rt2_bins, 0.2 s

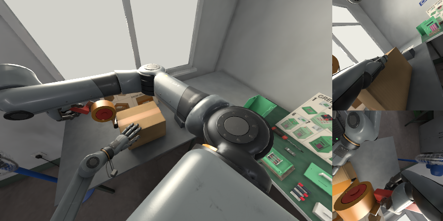R 619 -16 351, 40 -68 -62, 10 70 -70, 15, tips 20 30 123, 25 63 124, 6 61 124, -13 52 118. L 447 -118 116, 13 -45 -88, -25 85 -47, 29, tips 58 -103 74, 33 -143 96, 6 -153 101, -22 -144 97. Base. Head -45 48. Camera 106 -55 712, 47 -47 -74, -71 -71 0

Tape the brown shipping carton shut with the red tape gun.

0 135 145 116 102 137 129 255 128 128 128 128 128 128 128 128 128 128 128 128 128 128 128 128 128 128 219 128 128 128 128 128 128 128 128 128 128 128 128 128 128 128 128 128
